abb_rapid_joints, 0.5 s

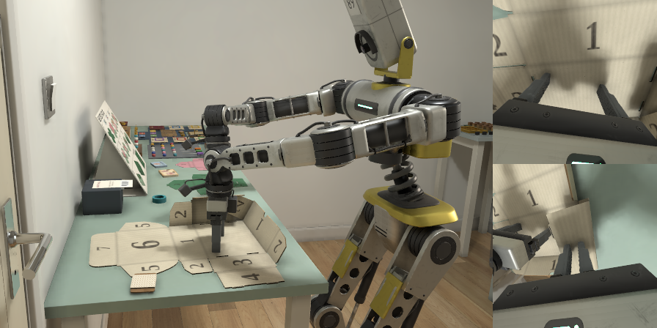R joints 75 29 -75 86 83 -86 56, 496 -83 96, 1 22 -98, -2 -98 -22, 14. L joints 82 11 -99 62 88 -76 32, 531 55 15, 0 0 -100, -33 -94 0, 90. Torso joints 404. Base. Camera 799 1144 497, -29 -93 -25, -96 29 3
T_ROB_R: MoveAbsJ [74.5,28.8,-74.5,85.5,82.7,-86.2,55.6], vmax, fine, tool0;
T_ROB_R: g_MoveTo 13.7;
T_ROB_L: MoveAbsJ [81.5,11.5,-99.5,62.0,87.8,-76.1,32.2], vmax, fine, tool0;
T_ROB_L: g_MoveTo 89.7;
Set_torso [404.0];
Set_base [0.0,0.0,0.0];

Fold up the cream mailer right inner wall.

T_ROB_R: MoveAbsJ [75.4,24.9,-75.4,82.8,81.4,-87.7,57.0], vmax, fine, tool0;
T_ROB_L: MoveAbsJ [80.2,11.0,-100.0,60.4,87.7,-75.2,31.4], vmax, fine, tool0;
T_ROB_L: g_MoveTo 90.0;
Set_torso [402.8];
Set_base [0.0,-0.1,0.0];
